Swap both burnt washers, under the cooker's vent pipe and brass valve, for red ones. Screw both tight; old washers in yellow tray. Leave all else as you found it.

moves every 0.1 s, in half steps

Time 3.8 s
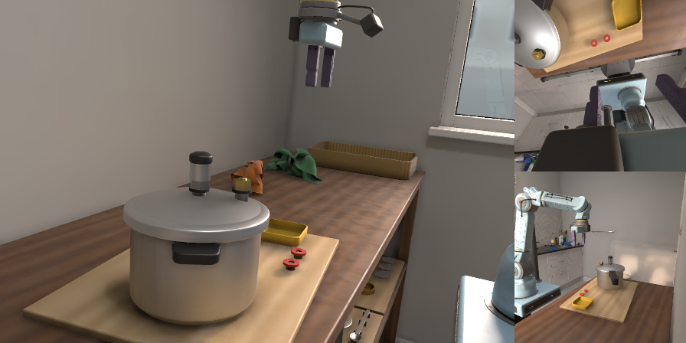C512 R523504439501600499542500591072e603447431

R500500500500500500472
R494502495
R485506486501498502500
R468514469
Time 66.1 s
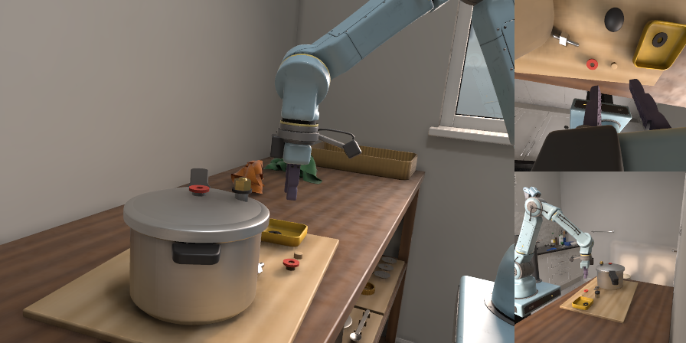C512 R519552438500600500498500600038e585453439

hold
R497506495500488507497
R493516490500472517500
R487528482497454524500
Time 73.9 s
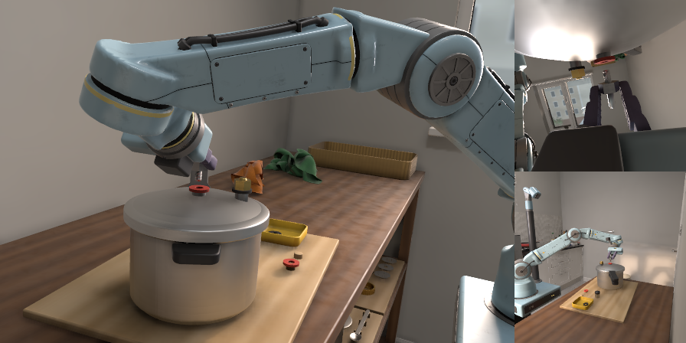C512 R487532403530550581406500535025e548495385

R502500510
hold
R500500500
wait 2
R502504499
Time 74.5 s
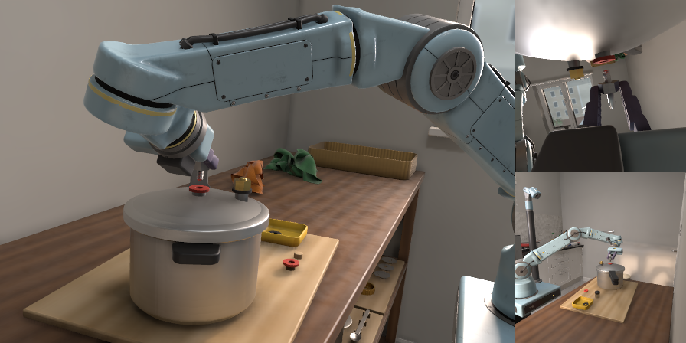C512 R487532403530550581406500535025e548493386

R502508499
R500510500
R500510500
R500510500501500502500
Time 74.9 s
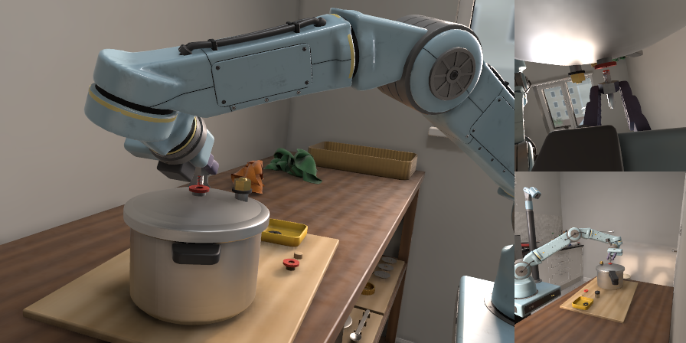C512 R487534403530550581406500535025e548494386

R500510500
R500510500
R500510500
R500510500
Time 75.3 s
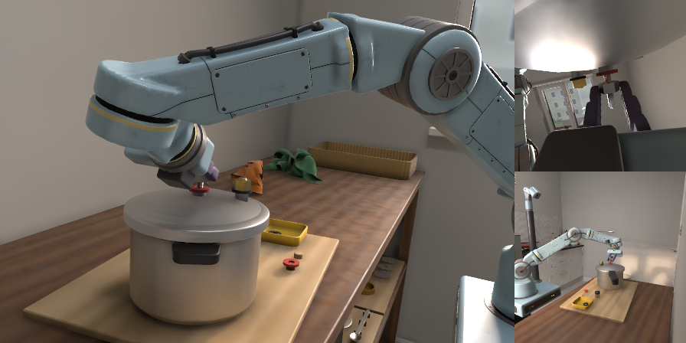C512 R487536403530550581406499535025e548494386

R500510500
R500510500
R500508500
R500500500
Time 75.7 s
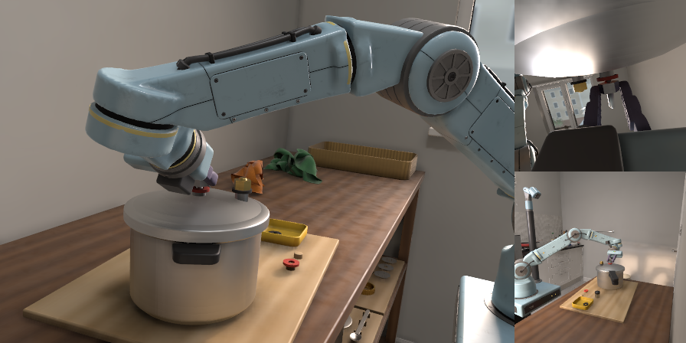C512 R487538403530550581406500535025e547494386

hold
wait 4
R501500502500500500512
hold
hold
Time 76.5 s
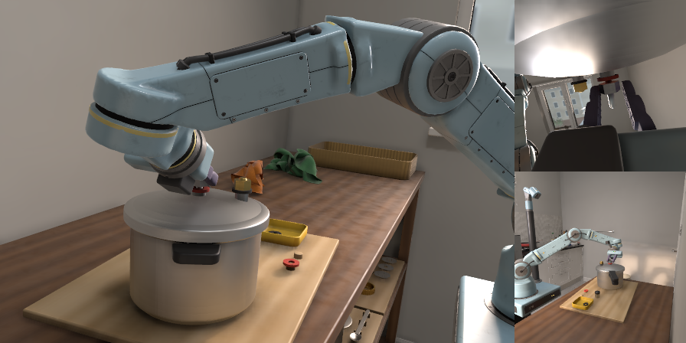C512 R487538403530550581406500535034e547494386

hold
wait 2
R502498499
R506494498
R506484498
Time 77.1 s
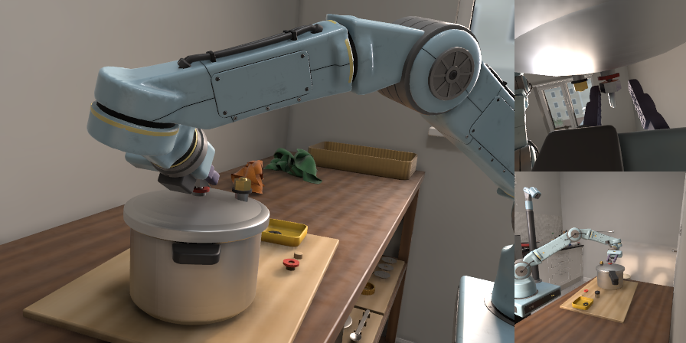C512 R488537403530550581406500535037e548494386

R502472499
R499456498
R500444500498500501500
R500458503491496504500
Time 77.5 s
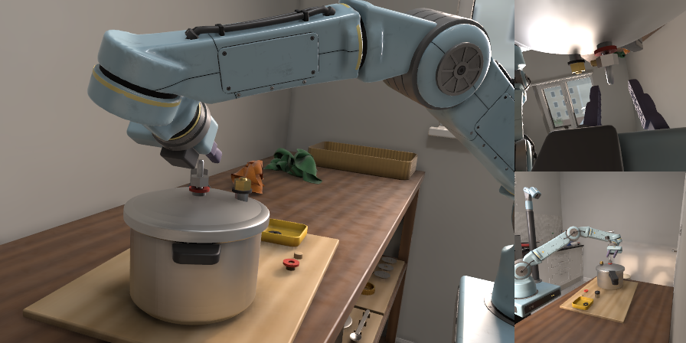C512 R488528403530551581406499535037e550491385

R499482506482490505500
R500496510470484509500
R500502510459480512500
R499504508456478511500
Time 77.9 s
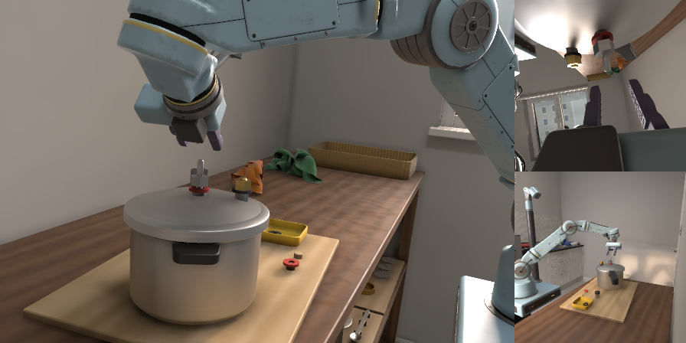C512 R488526405518569571403500524037e555480396

R498508504455478509500
R498508501454478508500
R500506503453478506500
R500506500453478503500
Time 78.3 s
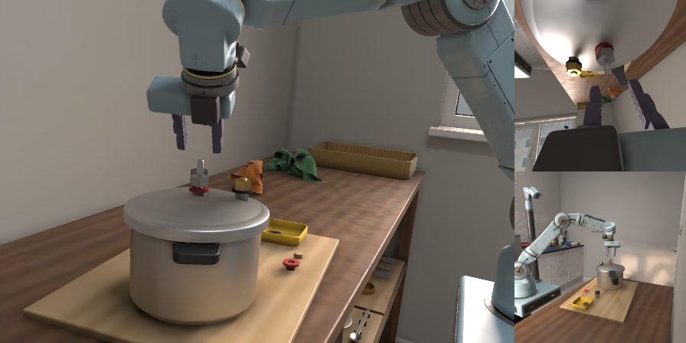C512 R487528405503589545400500508037e561469410

R499504498454478501500
R499504498454478501500
R500504497454480498500
R500502497463484496500
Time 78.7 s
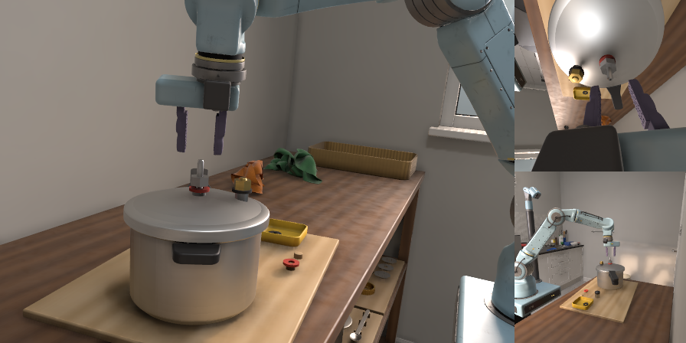C512 R488529404499599512400500491037e565464423

R499502498473488497500
R500502500486492498500
R501500502
hold
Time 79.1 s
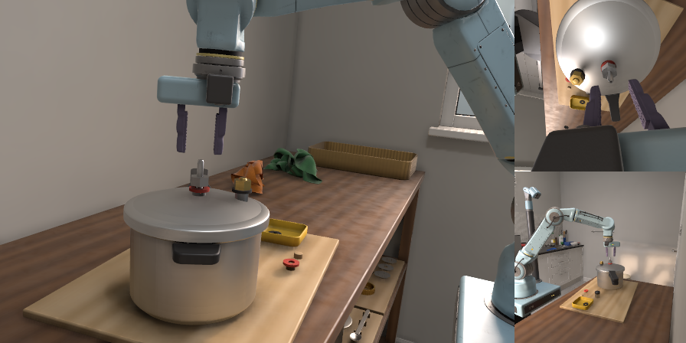C512 R488529404500600500401500485037e565464427

R500500500
R500502500
R500510497500502500500
R500520497
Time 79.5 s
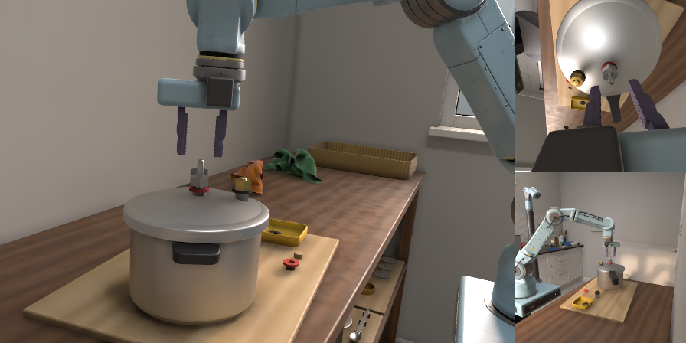C512 R488530404500600500401500486037e565464427

R499532498500502500500
R500540500
R500536500
R500524500
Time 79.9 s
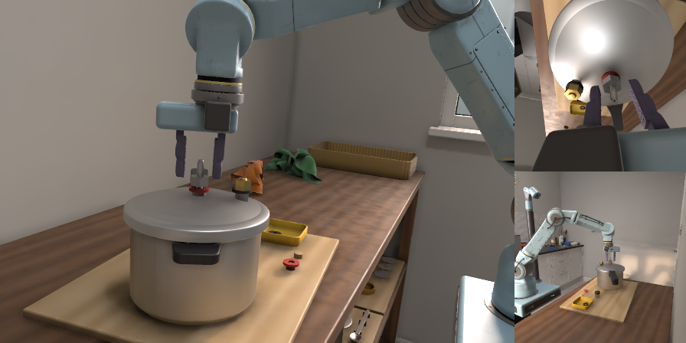C512 R488538403500600500401500487037e563466427

R497512500
R493504500
hold
hold
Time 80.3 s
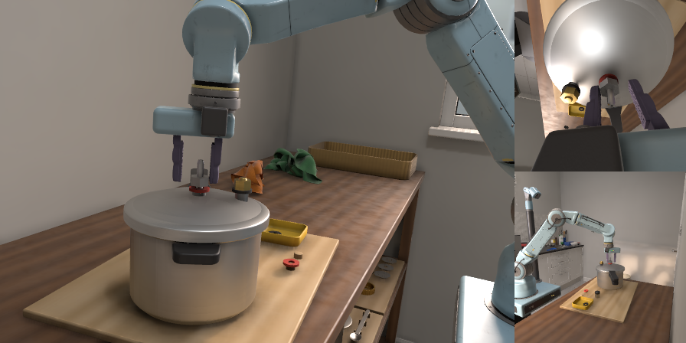C512 R487539403500600500401500487037e562466427

hold
R499500498500502500463
hold
R500500500500500500500
hold
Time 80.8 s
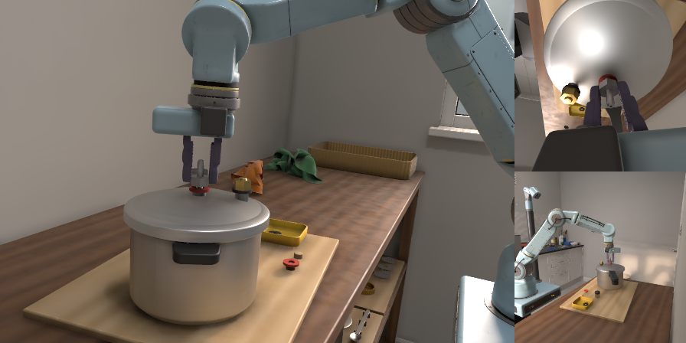C512 R487539403500600500401500487023e562467427

hold
hold
R503500500500512500500
R502502499500534500500
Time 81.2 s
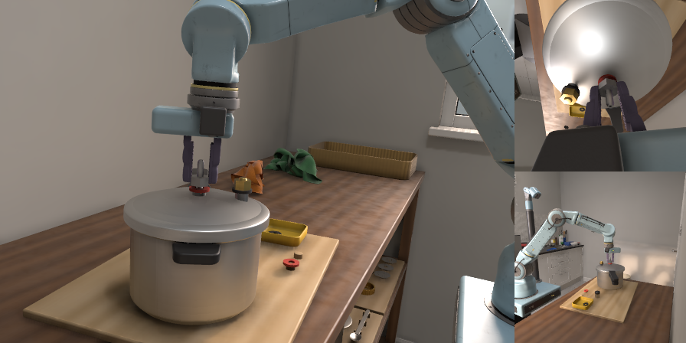C512 R486539403500600500400500491022e562467427

R501502494500560500500
R500502493498584501500
R499502491498600501500
R497502492500604500500
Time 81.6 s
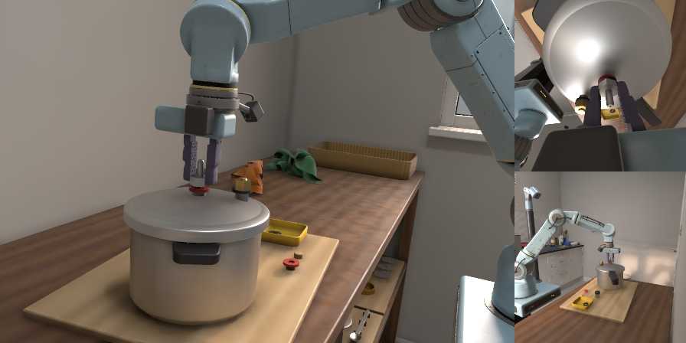C512 R486539402500600500412500548022e562466423

R495502493497608500500
R494502495497610500500
R492502496499608498500
R493502497499608498500
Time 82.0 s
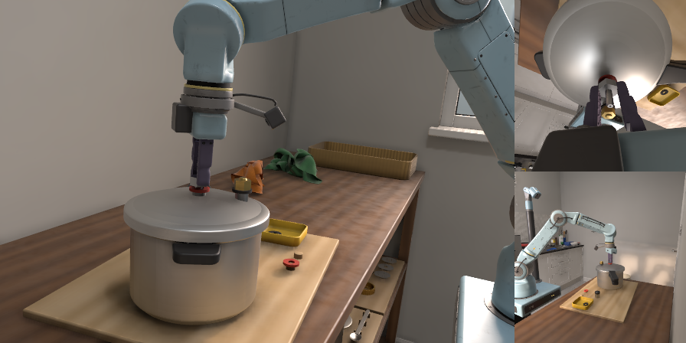C512 R484539400500600500474500597022e562467417

R493502500498608501500
R492502503498608501500
R493502505497608500500
R493502505497608500500
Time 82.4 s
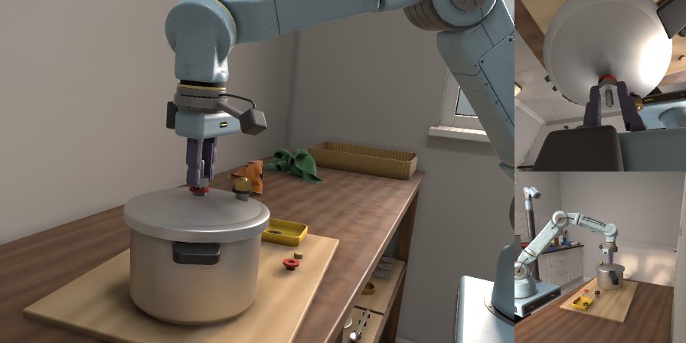C512 R482539401500600501554499584022e561469411

R495502506497608500500
R497502507498608501500
R499502508498606501500
R501502509497608502500
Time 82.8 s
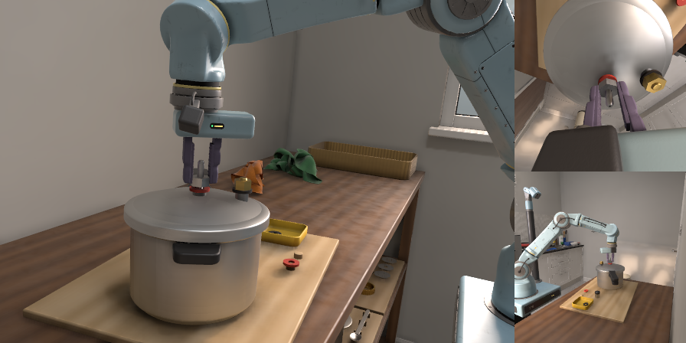C512 R481539402501600501598499520022e561470406

R502502510497610502500
R504502509498608501500
R506502508498608501500
R507502507498606501500
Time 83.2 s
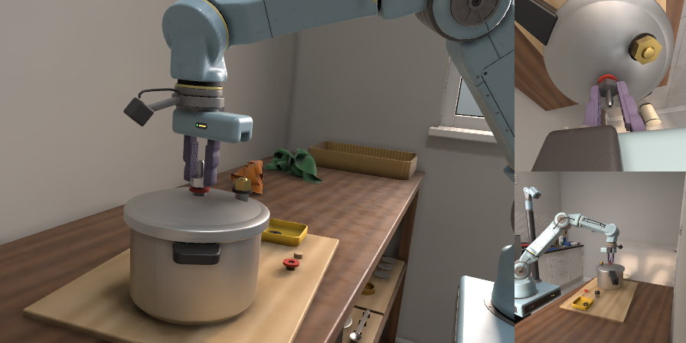C512 R481539404500600500580500441022e561471401

R509502506498596501500
R507500503498576501500
R506500501498548501500
R504500499498522501500
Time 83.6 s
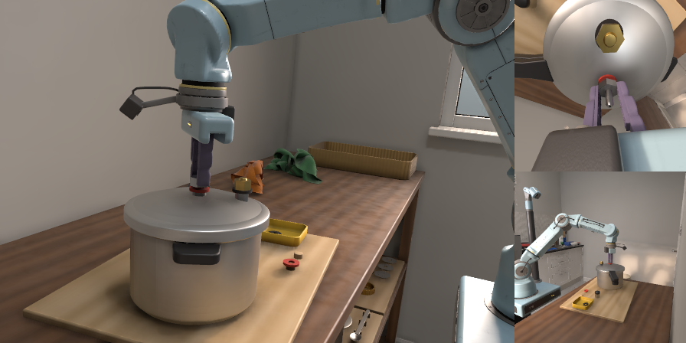C512 R483539405500600500535500406022e562472396

hold
hold
R500500500500500500500
hold
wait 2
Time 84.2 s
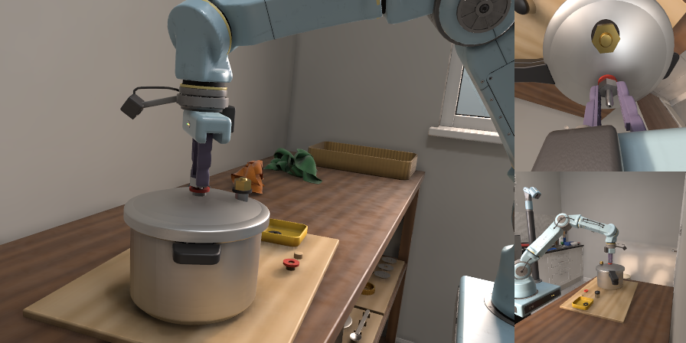C512 R483539406500600500532500405022e562472396

R500500500500500500512
hold
hold
hold
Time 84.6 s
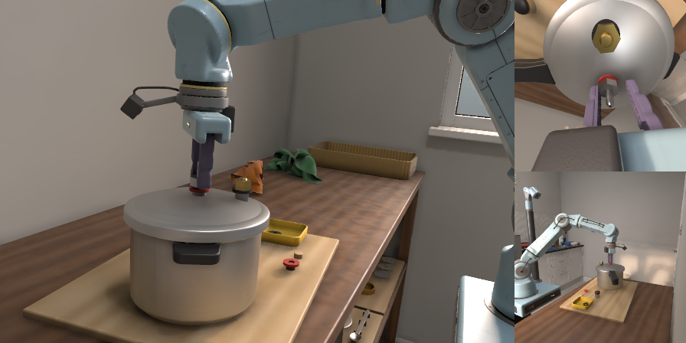C512 R483539406500600500532500405034e562472396

R502500499500498500500
R497498502500482500500
R491498504500458500500
R487498502500428500500
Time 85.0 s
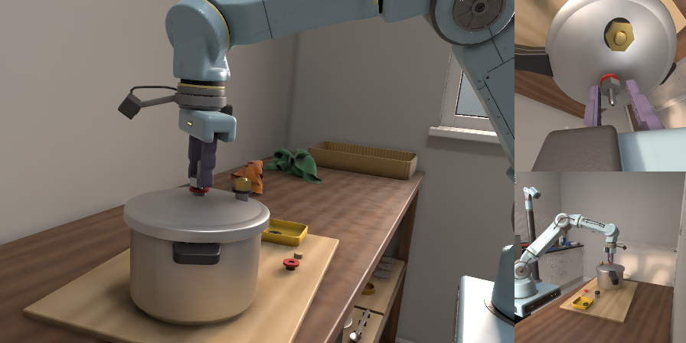C512 R481539406500600500553500415034e561472398

R487498495500402500500
R490500490500390500500
R492500486502386499500
R496500483502384499500
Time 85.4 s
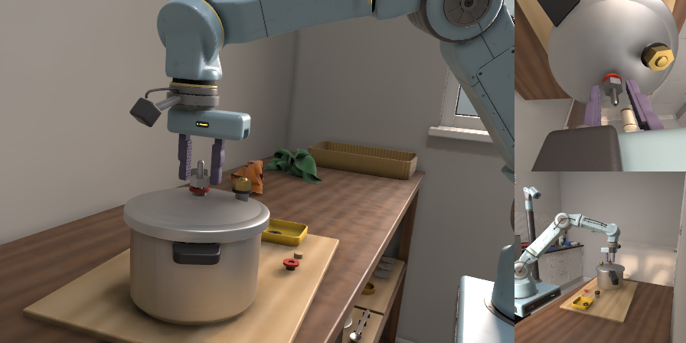C512 R479539404500600500599500483034e560472404

R498500484500388500500
R502500486500388500500
R507500485503386500500
R510500486503386500500
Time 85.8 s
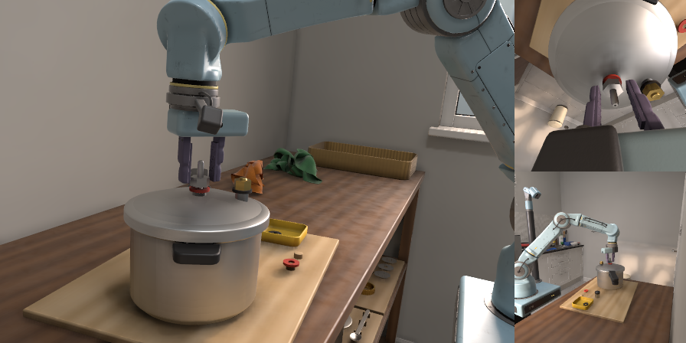C512 R480539400500600500577500564034e560470409

R512500489502384499500
R513500494502388499500
R514500495500392500500
R516500498500390500500
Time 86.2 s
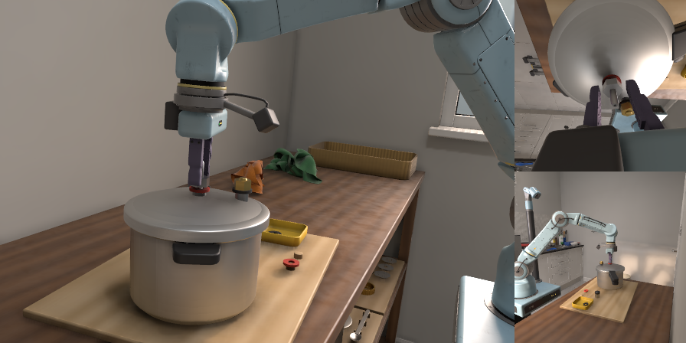C512 R483539399500600500502500600034e561468414

R517500503502390499500
R515500504502392499500
R512500506500392500500
R511500512500394500500
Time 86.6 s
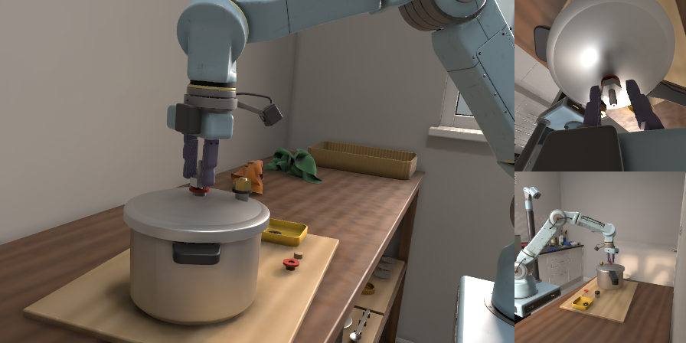C512 R486539400500600500427500569034e562467421

R509500513501394502500
R506500513501396502500
R503502515502398499500
R500500514502396499500
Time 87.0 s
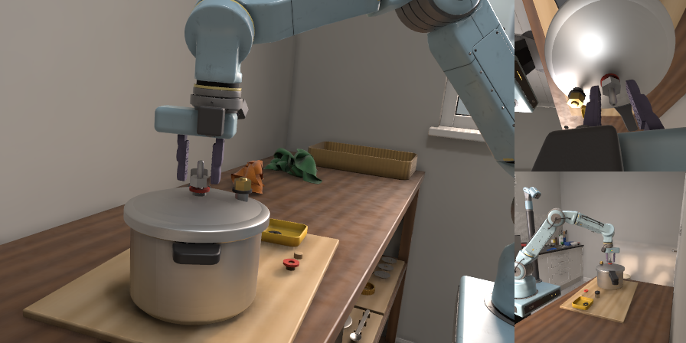C512 R487539403500600500400500497034e563466427

R498500514500396500500
R495500513500398500500
R491502509502412499500
R488500501500432500500
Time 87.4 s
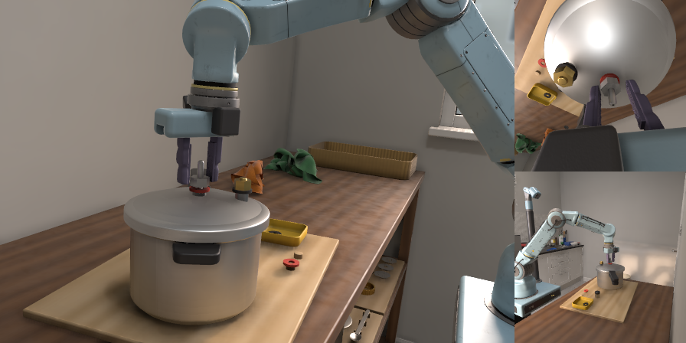C512 R486539405500600500426500432034e561468433

R492500499500462500500
R496500501500486500500
hold
R500500500
R500500500500500500466
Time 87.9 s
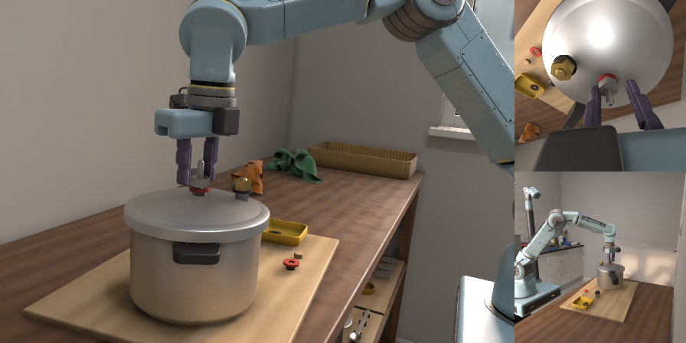C512 R485539405500600500435500424034e560469434

hold
hold
hold
hold
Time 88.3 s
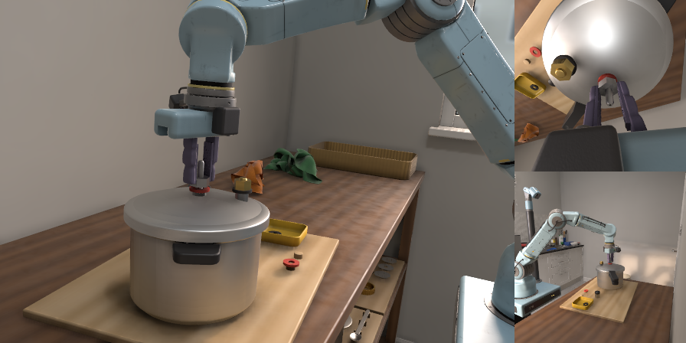C512 R485539405500600500435500424022e560469434

hold
R500500500500502500500
R502500499500520500500
R503502498500544500500
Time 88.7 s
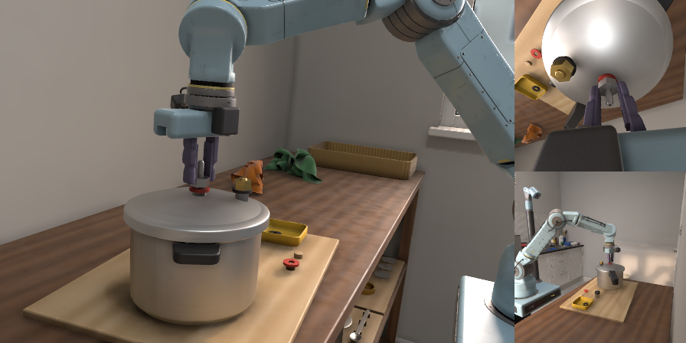C512 R485539405500600500430500428022e560469433

R504502495500570500500
R504502492498592501500
R503502490498602501500
R502502489498604501500
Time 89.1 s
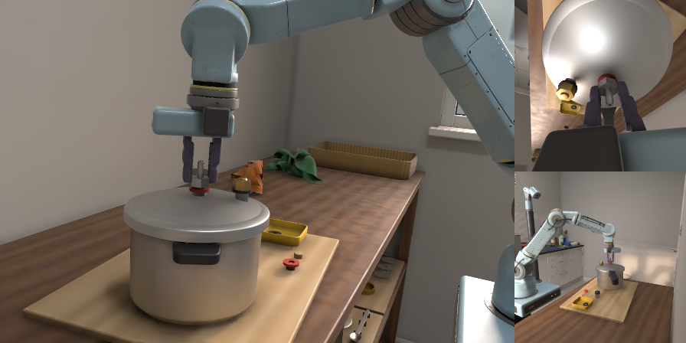C512 R486539404500600500401500484022e561467429

R500502490498604501500
R498502490498604501500
R496500491498604501500
R494500492498606501500
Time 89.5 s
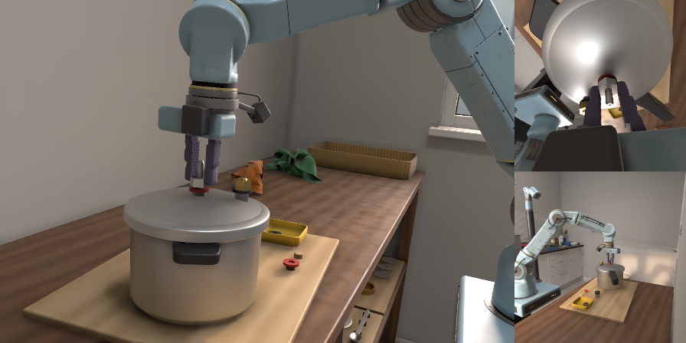C512 R486539402500600500420500560022e562467423

R493500493498608501500
R491500494498608501500
R489500495498608501500
R489500498498610501500
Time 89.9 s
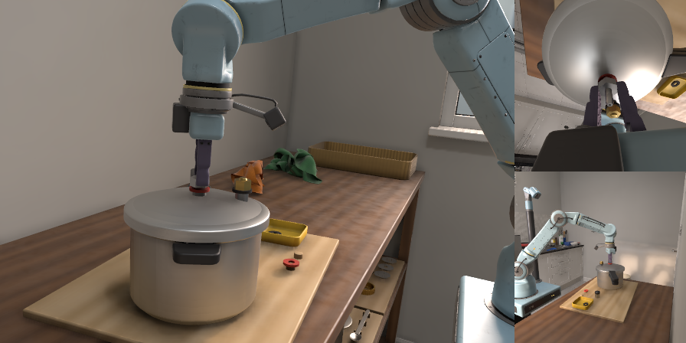C512 R484539400501600500490500599022e561467417

R490500500498608501500
R490500502498610501500
R491500504498610501500
R492500506498610501500
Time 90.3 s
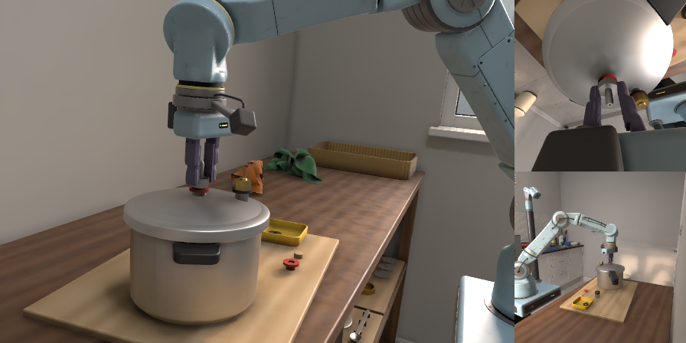C512 R482539400501600500567499574022e561469411

R493500507500612503500
R495500511500614503500
R498500511498614501500
R500500510498612501500
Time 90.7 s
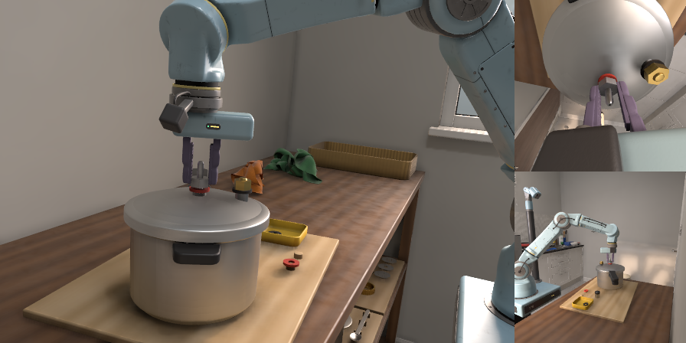C512 R481539402501600500600499498022e560471406

R502500510500614503500
R504500509500616503500
R509500509500612503500e509504464
R507500507500594503500
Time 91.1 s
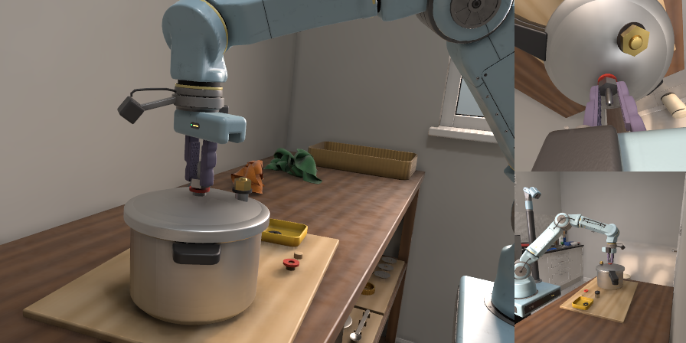C512 R482539405501600500562500422022e561472399

R507500503498570501500
R506500501498540501500
hold
R502500499
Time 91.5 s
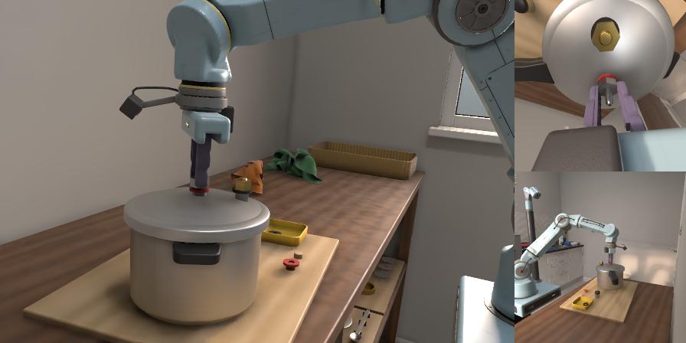C512 R482539405500600500532500405022e562472396

hold
R502500499500498500512
hold
hold
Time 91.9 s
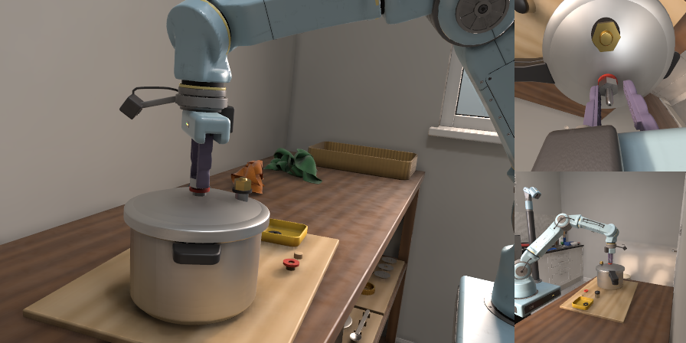C512 R482539406500600500532500405034e562472396

hold
hold
R497500502500480500500
R492498506500454500500
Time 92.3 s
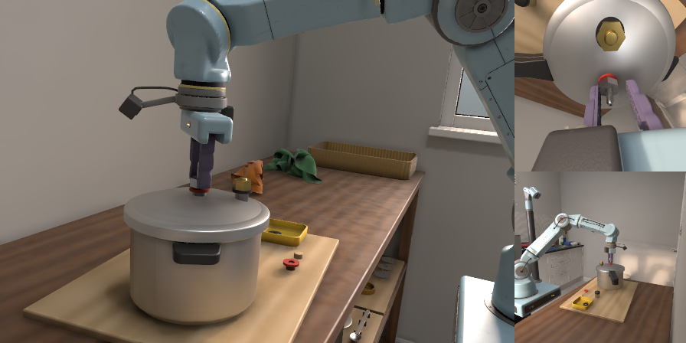C512 R482539406500600500542500409034e562472397

R488498504500424500500
R488500494500398500500
R491502487502388499500
R492500486502386499500
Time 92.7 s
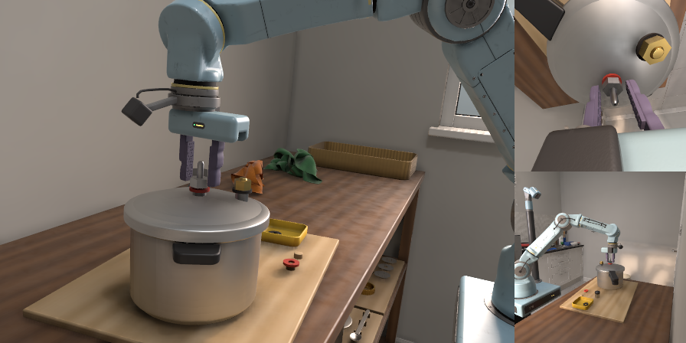C512 R480539404500600500593500463034e560472403

R497500485502386499500
R500500486500386500500
R503500483500386500500
R505500487502386499500
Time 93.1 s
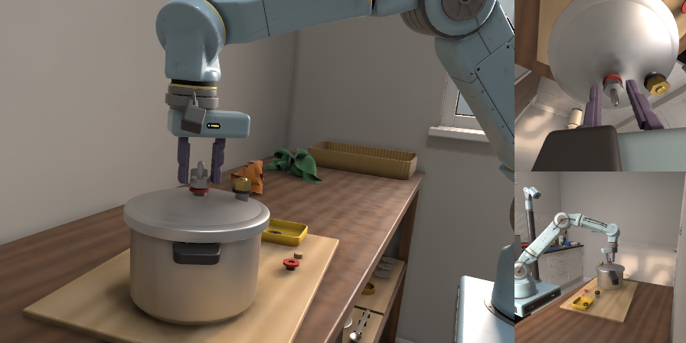C512 R480539401500600500588500547034e559471408

R511500488502384499500
R512500489500386500500
R514500492500390500500
R514500495503390500500
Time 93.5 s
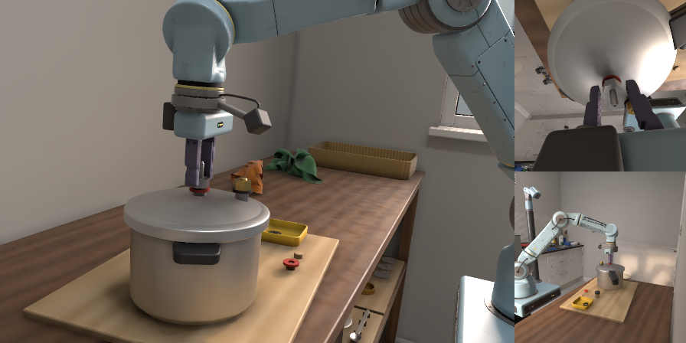C512 R482539399500600500521500598034e560469413

R514500500503392500500
R516500501500392500500
R516500506500390500500
R513500508500390500500
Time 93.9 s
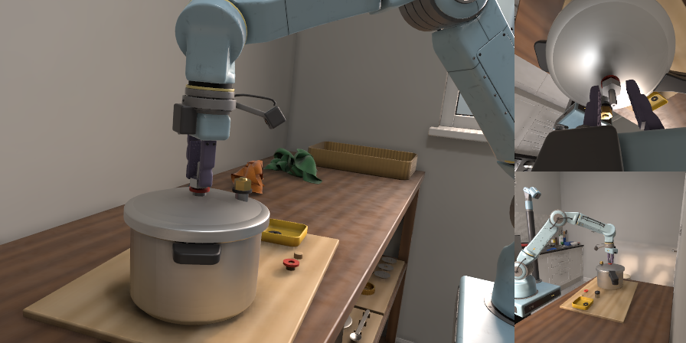C512 R486539400500600500441500581034e562467419

R510500510502394499500
R506500513502396499500
R508500514500396500500
R503502515500396500500
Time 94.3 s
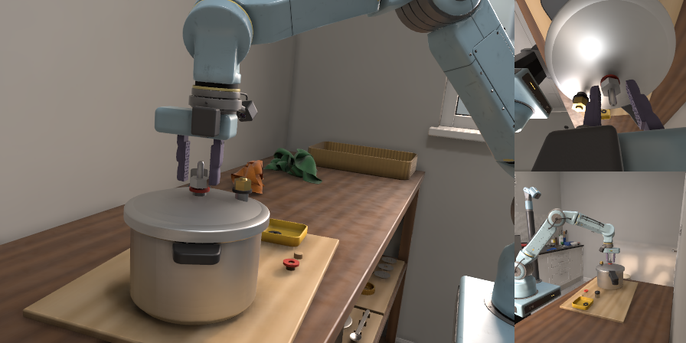C512 R487539402500600500401500514034e562466426

R500500514501398502500
R498500514500398500500
R495500513500398500500
R491500509500414500500
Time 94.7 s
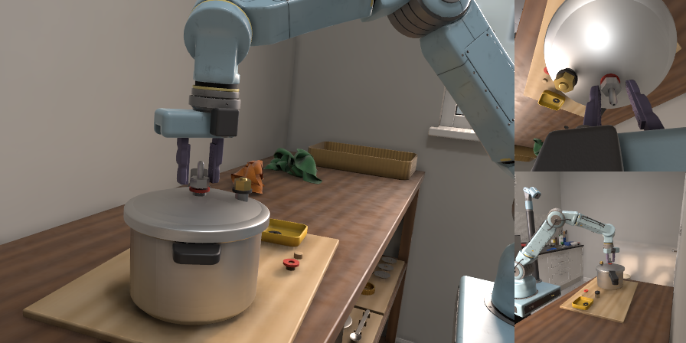C512 R487539405500600500419500441034e561467432

R488500501500436500500
R492500499500464500500
R497502500500488500500
hold
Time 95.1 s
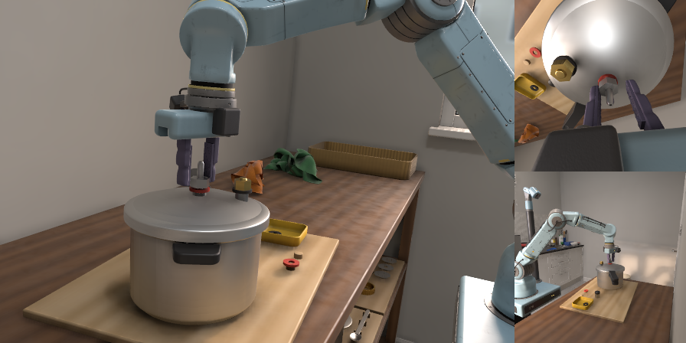C512 R485539405500600500435500424034e560469434

hold
R500500500500500500466
hold
hold
hold
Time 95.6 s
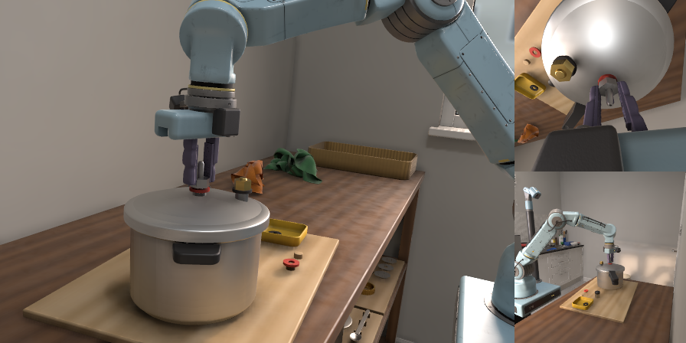C512 R485539405500600500435500424023e560469434

hold
hold
R500500500500512500500
R503500498500534500500
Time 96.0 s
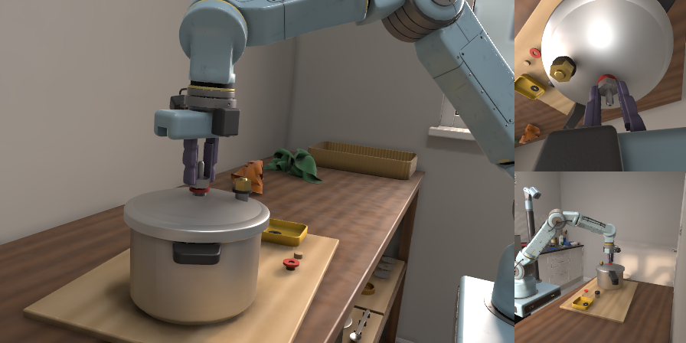C512 R485539405500600500432500426022e560469434

R504500495500560500500
R504500492500584500500
R503500490500600500500
R503500490500604500500
